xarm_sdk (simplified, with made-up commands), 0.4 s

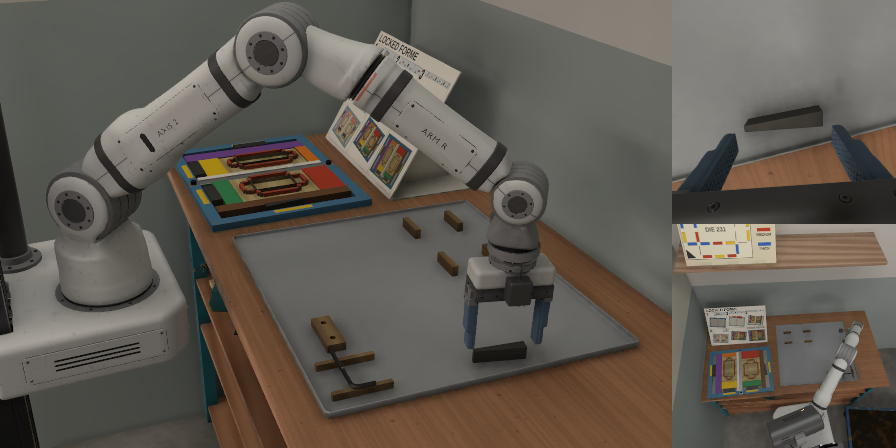R 557 -399 50, -1 1 -100, 96 -26 -1, 88. Base. Camera -35 -1199 692, 35 83 -43, 92 -39 -1
arm.set_servo_cartesian([557.3, -399.1, 49.8, -179.4, -0.5, 74.7])
arm.set_gripper_position(683)
base.move(0.0, 0.0, 0.0)

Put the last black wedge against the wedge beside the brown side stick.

arm.set_servo_cartesian([557.4, -399.5, 32.7, -179.7, -0.2, 74.7])
